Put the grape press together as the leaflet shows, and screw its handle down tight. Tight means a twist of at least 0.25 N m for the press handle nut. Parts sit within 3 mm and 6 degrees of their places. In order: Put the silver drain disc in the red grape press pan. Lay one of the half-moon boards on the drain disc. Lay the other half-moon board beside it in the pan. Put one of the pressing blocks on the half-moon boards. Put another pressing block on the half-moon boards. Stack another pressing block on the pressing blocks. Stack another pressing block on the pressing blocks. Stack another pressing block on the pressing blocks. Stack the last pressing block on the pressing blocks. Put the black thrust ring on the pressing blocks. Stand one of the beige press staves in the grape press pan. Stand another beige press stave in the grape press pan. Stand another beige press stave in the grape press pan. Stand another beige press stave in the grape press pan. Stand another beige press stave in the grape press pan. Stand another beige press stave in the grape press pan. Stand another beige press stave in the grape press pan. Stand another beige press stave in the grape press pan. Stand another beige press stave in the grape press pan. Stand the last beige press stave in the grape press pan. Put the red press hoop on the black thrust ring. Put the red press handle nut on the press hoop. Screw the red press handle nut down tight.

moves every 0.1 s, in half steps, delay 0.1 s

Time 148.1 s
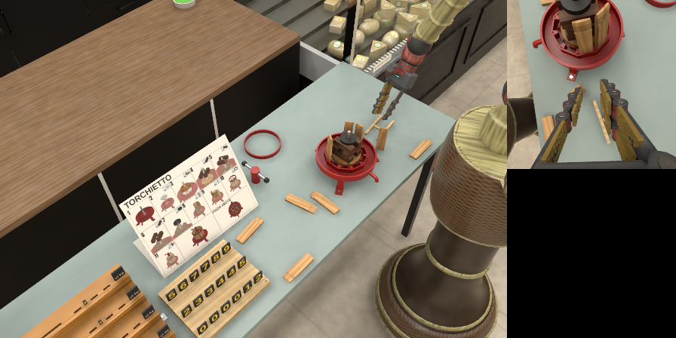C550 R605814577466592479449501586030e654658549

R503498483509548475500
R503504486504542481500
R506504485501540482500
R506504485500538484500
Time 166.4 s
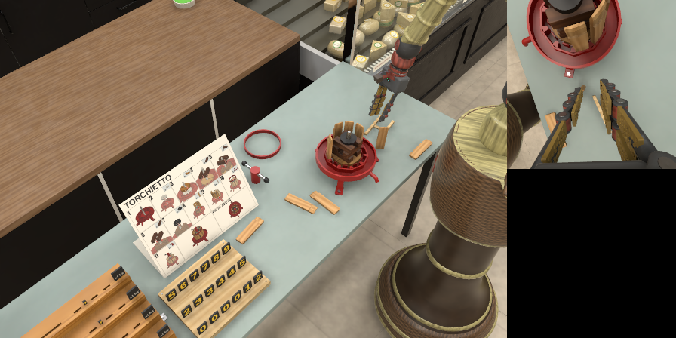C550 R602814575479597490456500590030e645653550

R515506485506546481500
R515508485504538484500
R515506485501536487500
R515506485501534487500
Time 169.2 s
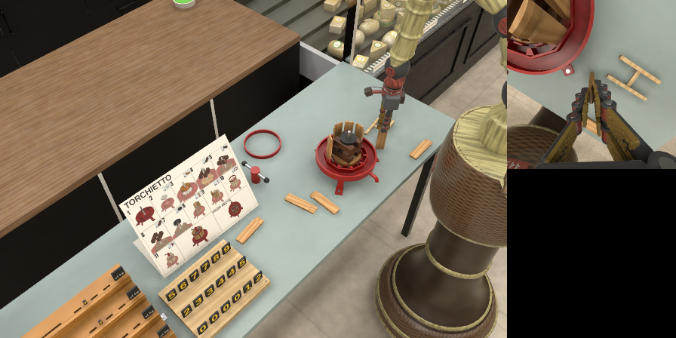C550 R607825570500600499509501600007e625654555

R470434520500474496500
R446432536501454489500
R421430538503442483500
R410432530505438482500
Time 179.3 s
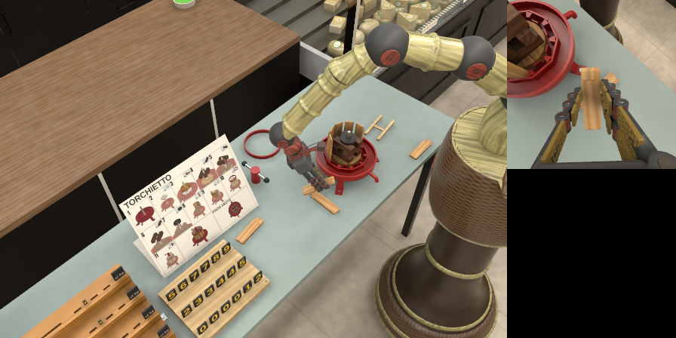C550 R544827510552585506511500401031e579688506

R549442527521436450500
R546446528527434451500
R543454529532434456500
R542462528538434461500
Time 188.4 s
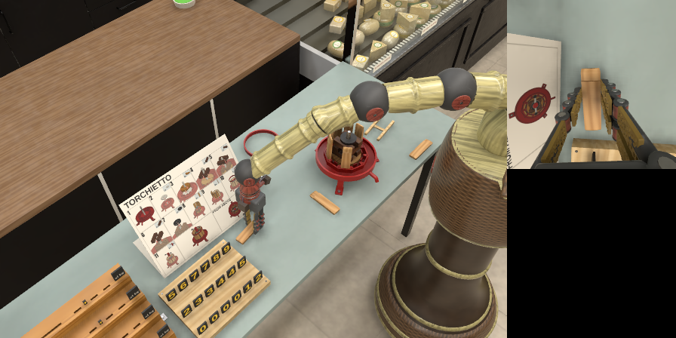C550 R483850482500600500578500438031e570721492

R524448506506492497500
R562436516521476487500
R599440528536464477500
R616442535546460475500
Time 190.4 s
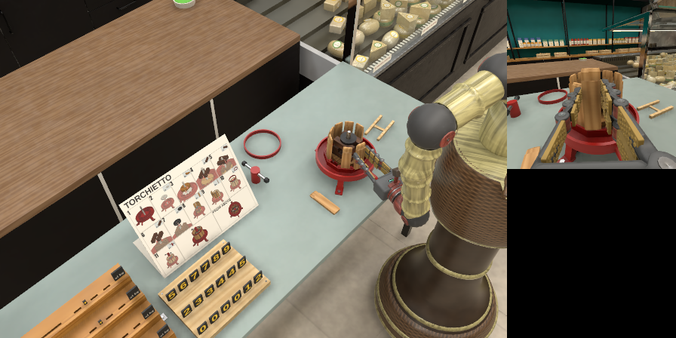C550 R580812524456501590590500544031e596708454

Re469514482
Re469510478
Re468512480
R503498502
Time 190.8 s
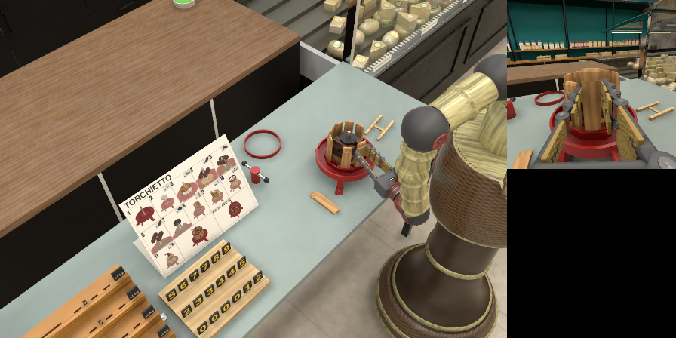C550 R581814527456500590590500544031e595711455

hold
R503500504
R501500503
Re467514481
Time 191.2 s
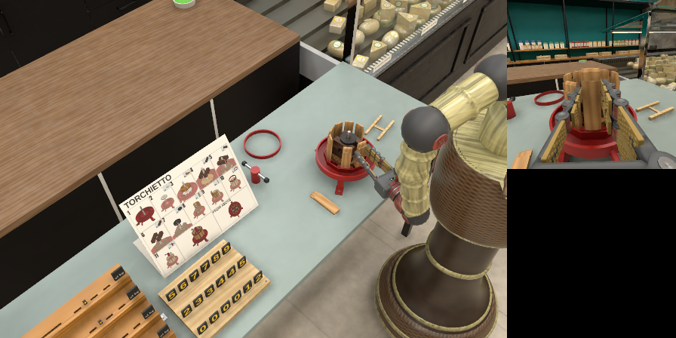C550 R581814527456500590590500544031e595711455

Re468512480
Re468512480
Re468512480
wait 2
R500498509502500501500
R497500514
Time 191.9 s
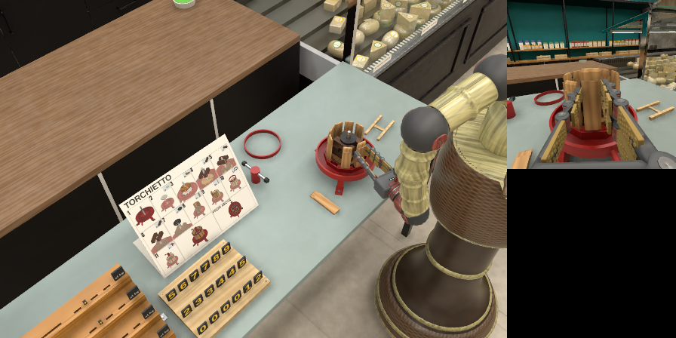C550 R581814527456500590590500544031e595711455

R498504512
R502506505
R504510500
R503514499
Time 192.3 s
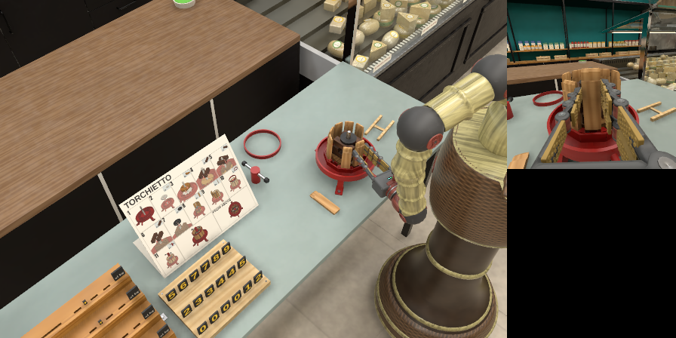C550 R580815529456499590590500544031e593713458

hold
R503504502
hold
hold
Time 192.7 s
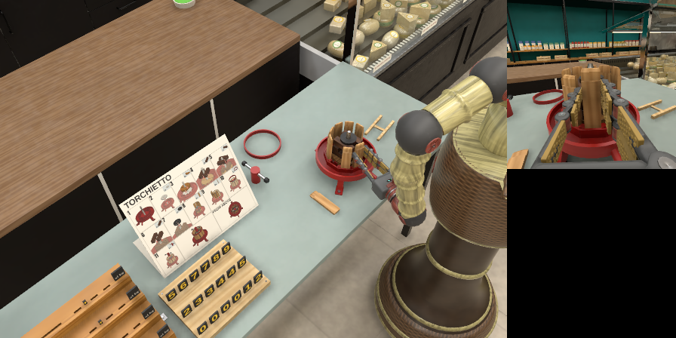C550 R580818529456499590590500544031e593716457

R504496500501500498500
hold
R503504502
R503516502
R503518502500500500510
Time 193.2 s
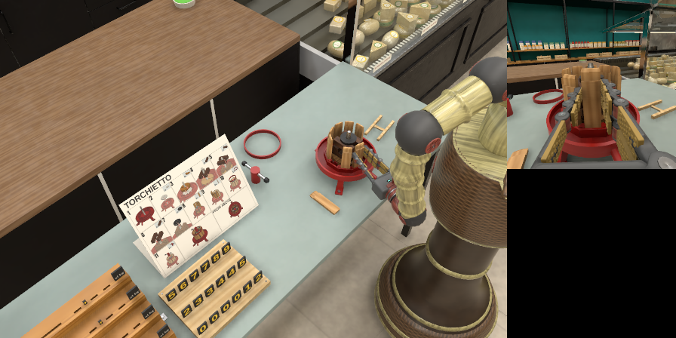C550 R580819529456499590590500544031e593718457

R505508503500500500504
R505500503
hold
hold
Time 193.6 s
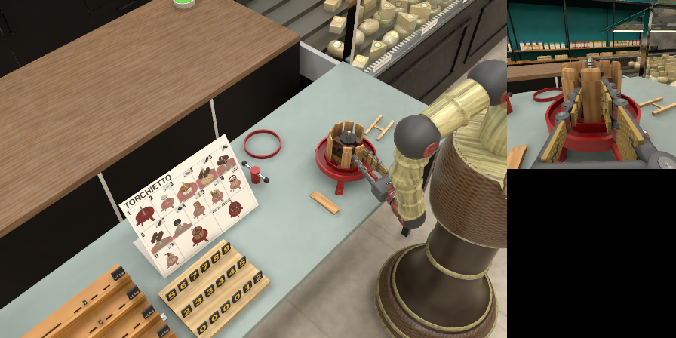C550 R580821529456499590590500544031e593720457

hold
hold
hold
hold
hold
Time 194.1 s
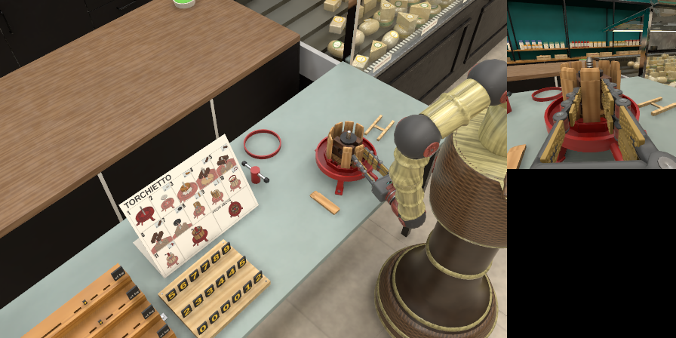C550 R580821529456499590590499544035e593720457

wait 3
R503496499
hold
R503496499
hold
hold
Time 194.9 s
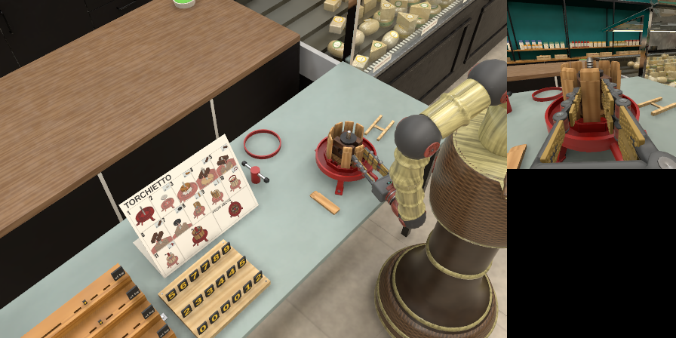C550 R580821529456499590590499544035e593719457

R514498478
R530496462498504499513
R558492475489520496500
R579490510475538491500
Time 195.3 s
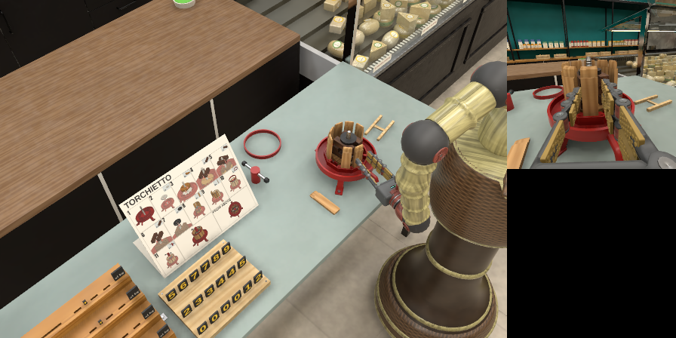C550 R584821524458500591591499542035e596719451

R584494554460550489500
R579498588450556491500
R568500604447554493500
R558502606448548499500
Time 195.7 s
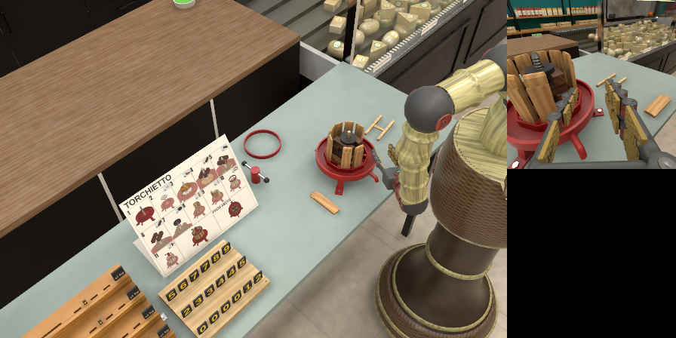C550 R601820536492530595600500508048e596699461

R552502600453540501500
R546500594459534504500
R542498592461530508500
R541500594463526509500
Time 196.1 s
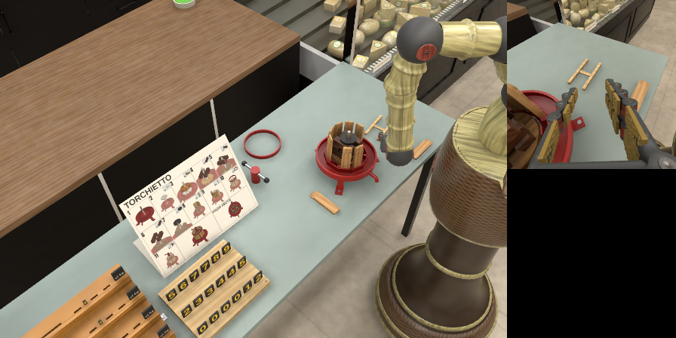C550 R611822557516560578598500480048e595678498

R542502597466524508500
R541502599469522510500
R543500600471520511500
R547500600473518512500
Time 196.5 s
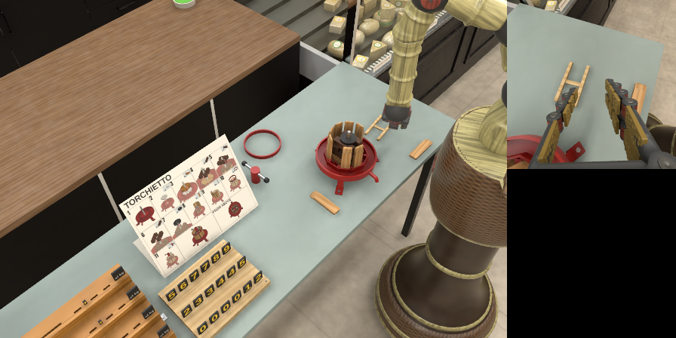C550 R619823577523579557593500463048e608665531

R550502603474516513500
R555504606475514511500
R557504607478512511500
R560508607480508512500
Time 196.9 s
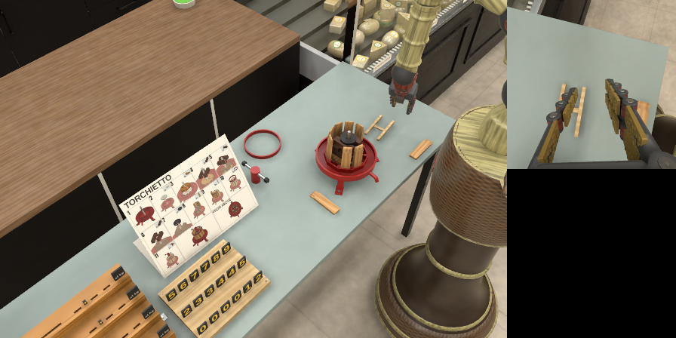C550 R630824599521591537588499453048e627659557

R562510606482504511500
R563510597483502509500
R556508584486498508500
R549508573489496508500
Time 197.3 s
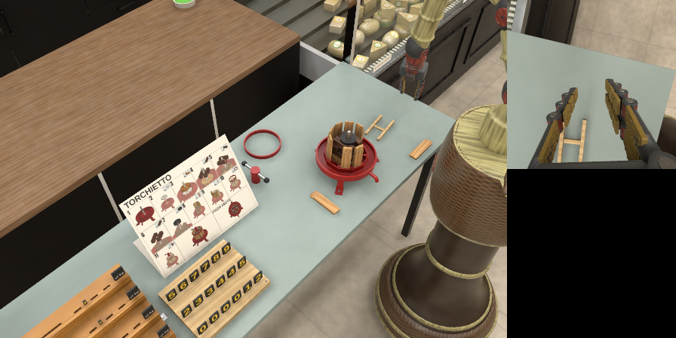C550 R643827621514596523587500450048e644659577

R541508562493496505500
R533508551494494503500
R530506544494494503500
R531506543494494503500
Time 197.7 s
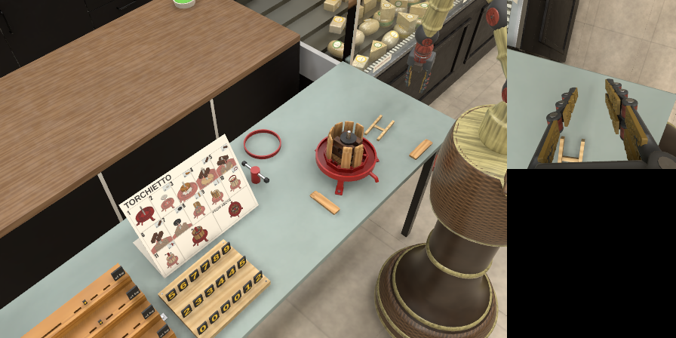C550 R651830634509598517588500453048e654662589

R534508546494494503500
R535512552491492504500
R535512556491492504500
R539514558490490506500
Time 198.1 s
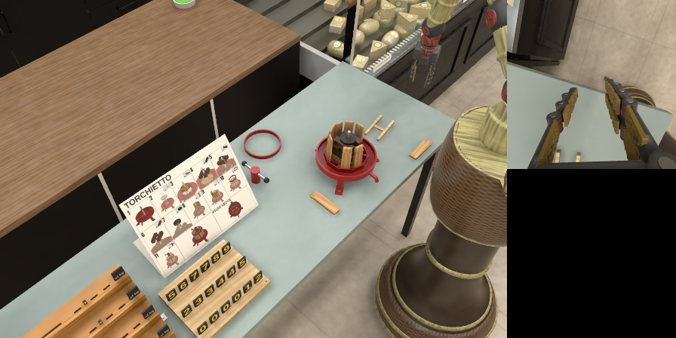C550 R658833645505599511590500457048e662667596

R544516566488488505500
R545518567488488505500
R534514554491490504500
R523508533495492504500
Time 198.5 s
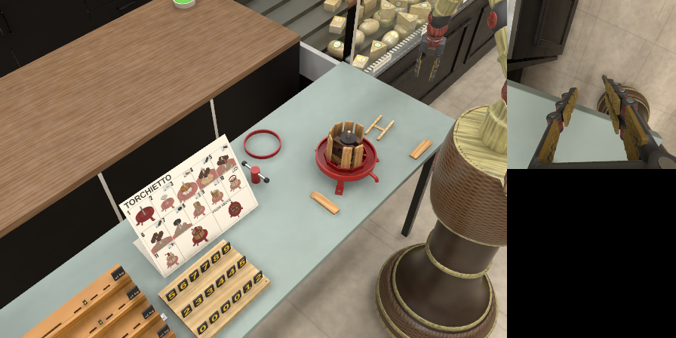C550 R667837660501600502593500464048e671676603

R511500513499496502500
hold
hold
hold
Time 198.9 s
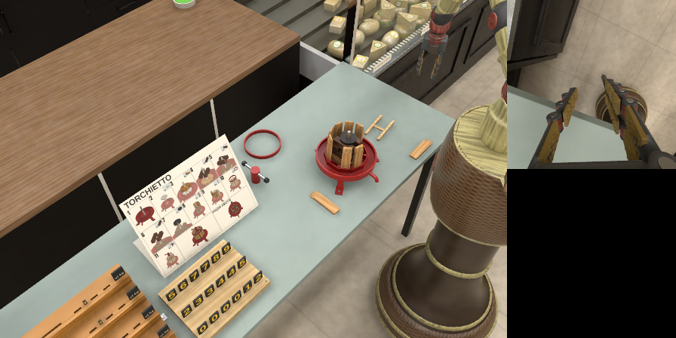C550 R669838663499600500594501466048e674680605

hold
hold
hold
R500496496
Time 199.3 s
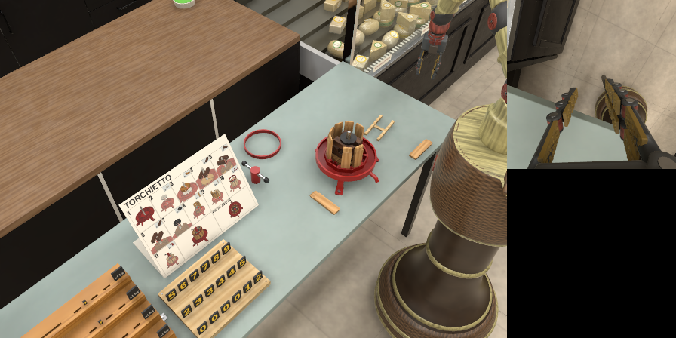C550 R669838663500600500594500466048e674680605

hold
hold
hold
hold
B501505497
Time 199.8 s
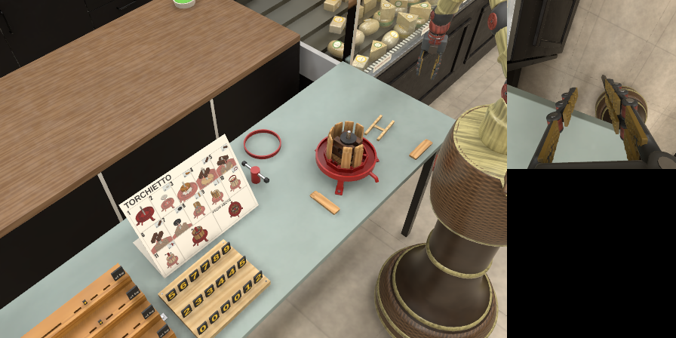C550 R669838663500600500594500466048e674680605

B502513493
B504521489
B505529485
B507538481
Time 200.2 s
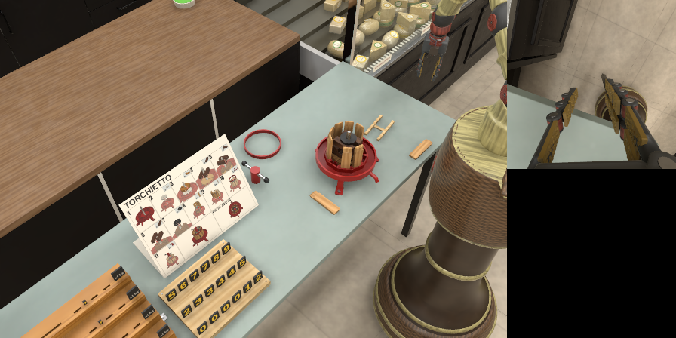C550 R670838659499600500594500465048e673680601

B508545477
B510551473
R501498498 B511557471
B512562468
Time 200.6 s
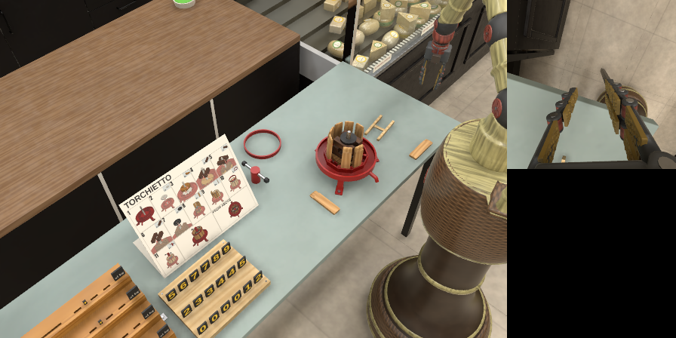C550 R669838642500600500591500458048e666680582

B513565466
B513568465
B514570464
B514570463
